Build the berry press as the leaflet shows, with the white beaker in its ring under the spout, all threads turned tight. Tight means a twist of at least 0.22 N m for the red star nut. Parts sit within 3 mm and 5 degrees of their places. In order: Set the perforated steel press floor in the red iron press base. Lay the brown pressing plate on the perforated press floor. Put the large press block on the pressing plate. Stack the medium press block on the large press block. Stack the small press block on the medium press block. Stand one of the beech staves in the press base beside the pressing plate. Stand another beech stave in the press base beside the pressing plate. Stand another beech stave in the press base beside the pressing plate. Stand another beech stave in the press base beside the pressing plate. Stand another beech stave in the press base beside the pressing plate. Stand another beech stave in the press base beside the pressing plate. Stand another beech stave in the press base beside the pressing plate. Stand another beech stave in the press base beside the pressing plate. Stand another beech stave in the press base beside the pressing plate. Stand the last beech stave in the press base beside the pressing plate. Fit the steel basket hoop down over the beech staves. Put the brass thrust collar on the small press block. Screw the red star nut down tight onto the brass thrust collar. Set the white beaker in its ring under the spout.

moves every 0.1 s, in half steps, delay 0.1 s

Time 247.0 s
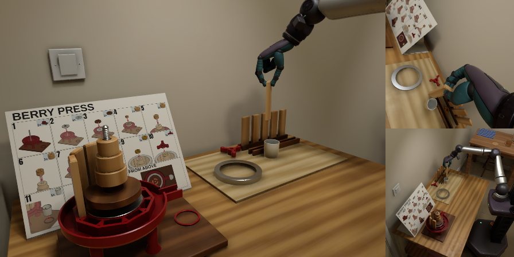C517 R556529467500600500408500539007t515536624i524557625m507557625r489543556l478542551e641472394

R413456401500464500500
R414458403500464500500e474488501
R415458405498466501500e471492504
R414458403498466501500e466492507
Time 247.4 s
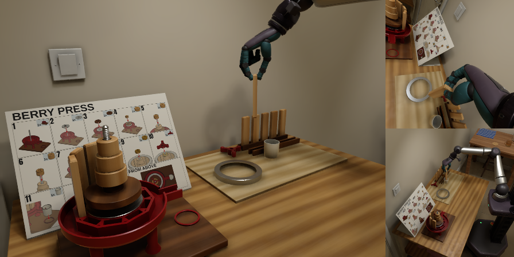C517 R538520448500600500401500515007t515536624i524557625m507557625r489543556l478542551e637469393

R416458402498466501500e459490508
R415460401500464500500e454490510
R414462403500464500500
R413462401500464500500
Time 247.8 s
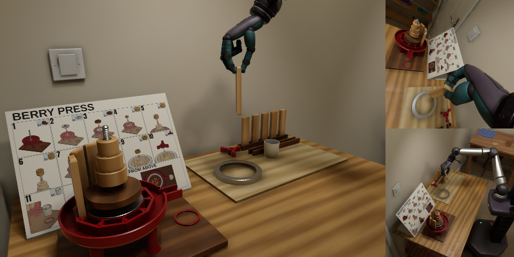C517 R523513431500600500400500493007t515536624i524557625m507557625r489543556l478542551e629467394

R414464403498464501500
R413464401498464501500
R414464403500464500500e426502512
R413464401501466502500e421504510
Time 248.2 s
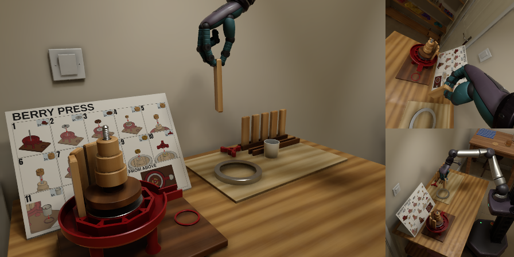C517 R509508416500600500403500474007t515536624i524557625m507557625r489543556l478542551e617466396

R416466402501466502500
R415468401498464501500
R413468401498464501500
R413470401500464500500
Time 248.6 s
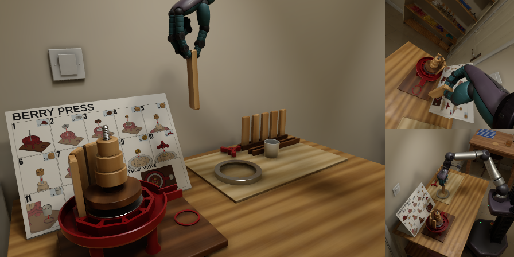C517 R491502397500600499413500451007t515536624i524557625m507557625r489543556l478542551e601466397

R413472401501464502500e389514487
R415474401501462502500e383520481
R413478401500462500500e377524471
R413478401500462500500
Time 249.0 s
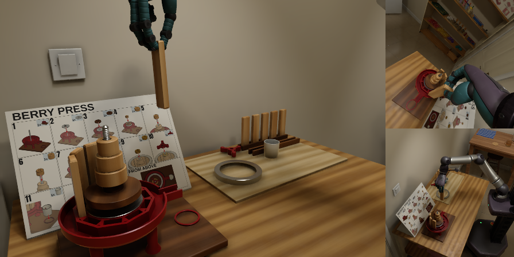C517 R475497380500600500426500432007t515536624i524557625m507557625r489543556l478542551e581469393

R412482400500460500500
R415486401501460502500i498492497m498489494
R418492403501460502500
R422498411501462502500
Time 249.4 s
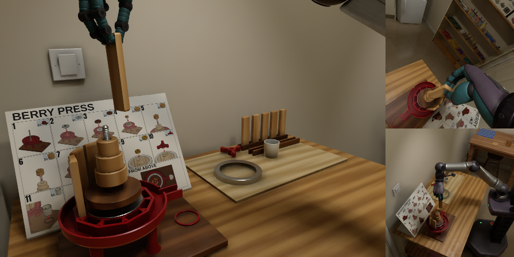C517 R460495363500600500445500416007t515535624i523558625m506557625r489543556l478542551e557474381

R434512423500466500500
R449524437500474500500
R468542460500484500500
R486558480
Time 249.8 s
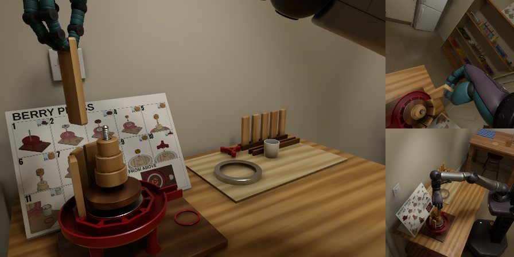C517 R451499353500600499458500409007t515535624i523558625m506557625r489543556l478542551e540480364

R497584495e517530556
R504606500e528536575
R504620500e526544572
R504624498
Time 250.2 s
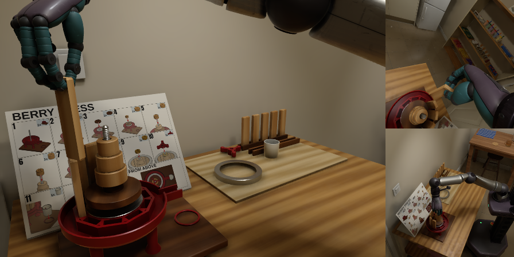C517 R450520352501600500459500409007t515535624i523558625m506557625r489543556l478542551e544486375

R504610498
R504592500
R504568500
R504548500
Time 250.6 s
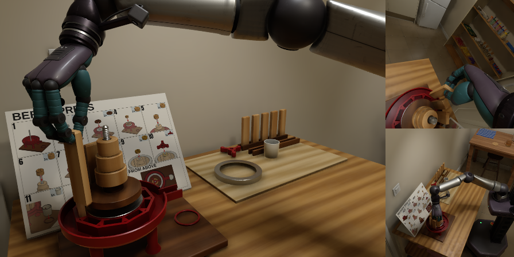C517 R450536352500600500459500409007t515535624i523558625m506557625r489543556l478542551e546492382

R504526498
R504510500
hold
hold
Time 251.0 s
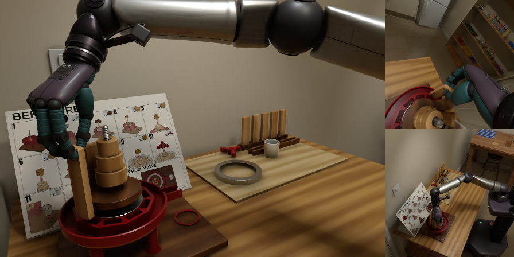C517 R450538352500600500459500409007t515535624i523558625m506557625r489543556l478542551e546493383

hold
hold
Rt500518494m500490495
R505498502
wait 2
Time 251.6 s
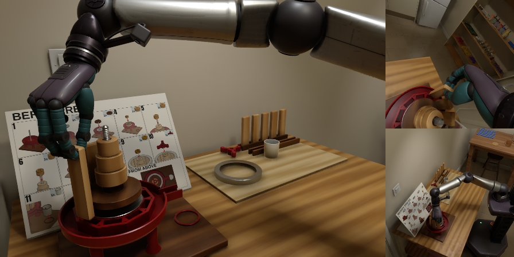C517 R450538352500600500458500409007t515535624i523558625m506557625r489543556l478542551e547493383

hold
R503498501
R504500505500498500500
R507502506499496498500
R509504509501494497500
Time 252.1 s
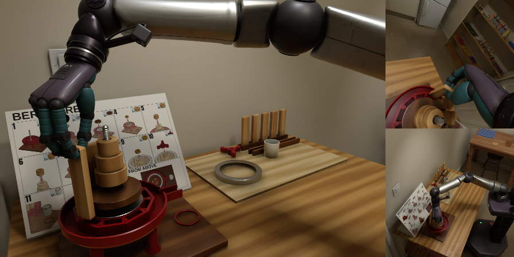C517 R451539353500600500459500409007t515535624i523558625m506557625r489543556l478542551e546494383

R509504509501494497500
R506508508
R506510504500498500500
R505512502
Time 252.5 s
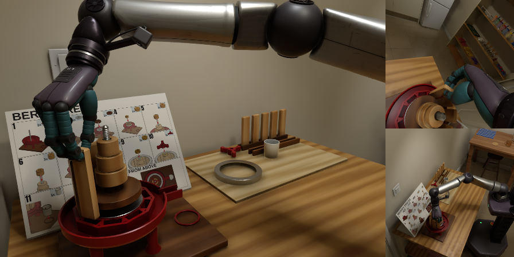C517 R451540354502600500462501408007t515535624i523558625m506557625r489543556l478542551e546495383

R504512500
R503512501
R502512499
R502512499
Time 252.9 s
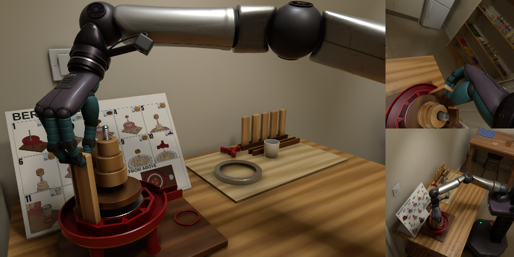C517 R451543354502600500462501408007t515535624i523558625m506557625r489543556l478542551e546496383

R504512498
R504512500
R503510501
R503510501
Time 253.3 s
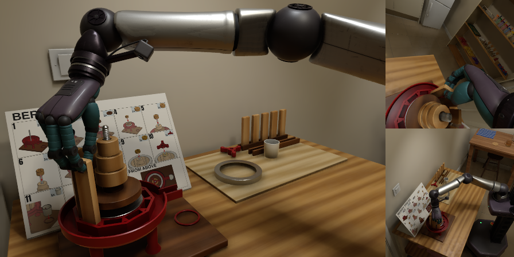C517 R451545354502600500462501408007t515535624i523558625m506557625r489543556l478542551e546497384

R502508499
hold
R504500500
hold
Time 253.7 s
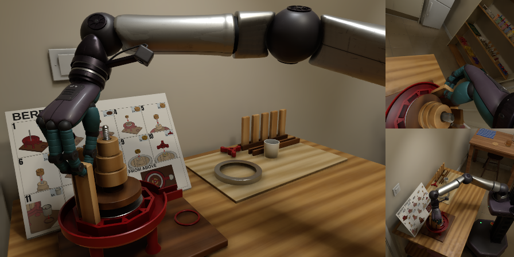C517 R451547354502600500462500408007t515535624i523558625m506557625r489543556l478542551e546497384

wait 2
R502500499t500509497i500496499m499495498
Rt499500500i500499500m500499500
R503486501t500498500i500502500m500502500
R503468501t500496500i500504500m500504500
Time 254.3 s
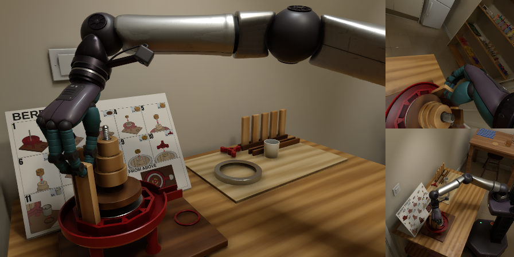C517 R451546354502600500462501408010t515533625i524558625m506558625r489543556l478542551e546497384

R503440501t500492500i500509500m500510500r500499502l500499501e497482488
R505420502i500508500m500509500r501497503l501498505e495476485
R513420514500504500500t500495500m500506500r500498506l500499503
R522428529500512500500r500499504l501498506
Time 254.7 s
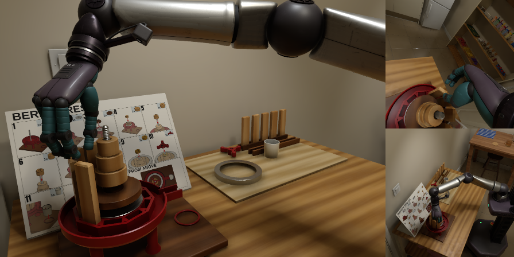C517 R452533355501600500461500408026t514526624i524567625m506567625r490540560l478540554e546493382

R538444553498524501500t501500500r500500503
R550454571496534502500r500500502
R562468588496542502500r500500502
R566478595497546503500r500500502l500500502e607470565
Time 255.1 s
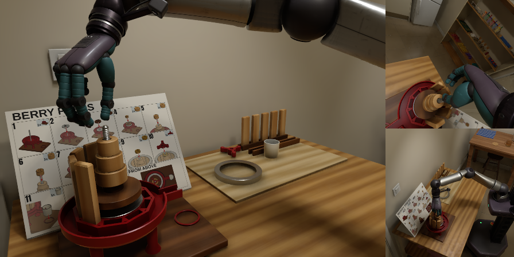C517 R460526368500600498442499418026t515526624i524567625m506567625r490540563l478539558e559486391

R568488601497546503500r500500502
R569494603497546503500r500500502
R573500605497546503500r500500502
R573504607497546503500l501500500
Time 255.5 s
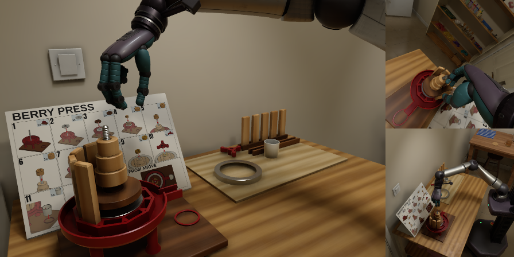C517 R471525384498600497424497435026t515526624i524567625m506567625r490540565l478539560e579481400

R573506607497546503500e602486526
R574510609499546503500e597490519
R574512609499544503500
R574514609499544503500
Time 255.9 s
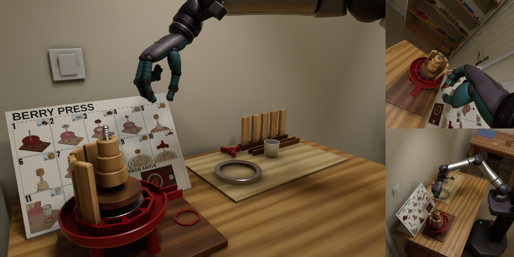C517 R483527404495600497409494459026t515526624i524567625m506567625r490540566l479539560e597478403

R574516609500546504500
R574518609500546504500
R576520608500546504500
R574522609499544503500e562496496
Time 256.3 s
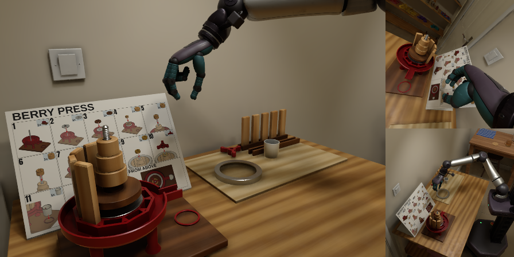C517 R498530426491600498401491490026t515526624i524567625m506567625r490540566l479539560e611475403

R574524609501544502500e555498495
R574524609502546504500e548496494
R573524607502546504500e542494492
R573526605502546504500e533494491
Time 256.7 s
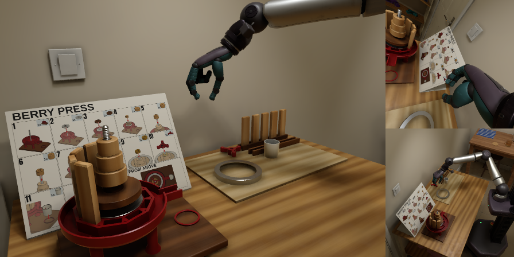C517 R511535446489599501402489518026t515526624i524567625m506567625r490540566l479539560e620475402

R571528606502546504500e525496493
R571528606503546503500e519496493
R573528605503546503500
R573530605503546503500
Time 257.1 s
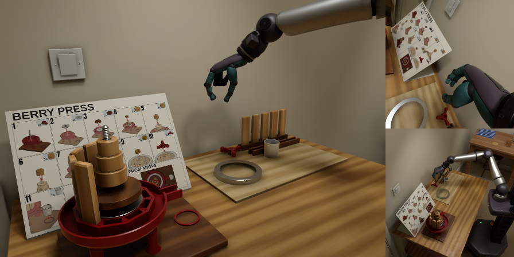C517 R522540463488599505410488541026t515526624i524567625m506567625r490540566l479539560e624474401

R570534604503546503500
R569534603503546503500
R567536599503544503500
R566536595503544503500
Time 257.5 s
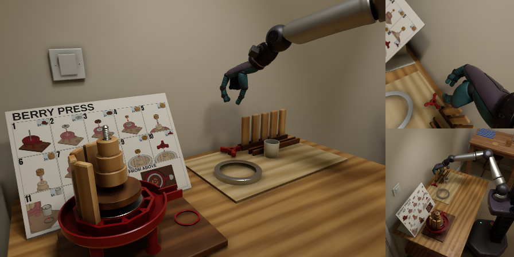C517 R534546481488599509425485564026t515526624i524567625m506567625r490540566l479539560e623474401

R562538592505546502500
R556538584504544500500
R545536570504538500500e458510510
R535532552504530500500
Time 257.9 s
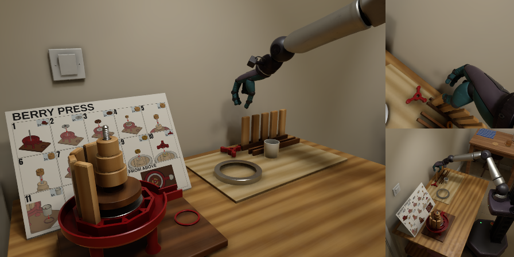C517 R545553497490599513444484581026t515526624i524567625m506567625r490540566l479539560e616475403

R522530534
R514524520502508499500
R506516508
hold
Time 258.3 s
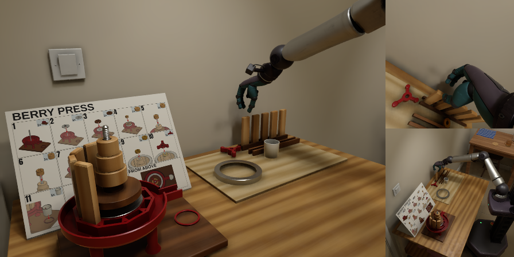C517 R548558503492598515451483585026t515526624i524567625m506567625r490540566l479539560e614478404

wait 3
R501498497
R500498496
hold
hold
R498498496
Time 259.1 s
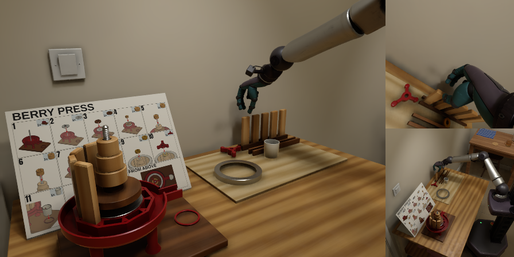C517 R548558502492598515451483585026t515526624i524567625m506567625r490540566l479539560e614478404

hold
hold
hold
R501508497
R501518497
